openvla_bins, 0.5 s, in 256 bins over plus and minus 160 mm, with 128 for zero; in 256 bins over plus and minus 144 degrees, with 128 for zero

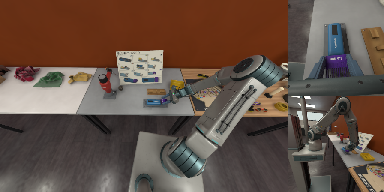R 164 38 806, -73 39 56, 2 -81 58, 48. Base. Camera 729, 0 -59 -81

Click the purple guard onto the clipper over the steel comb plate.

127 133 136 128 128 128 89 128 128 128
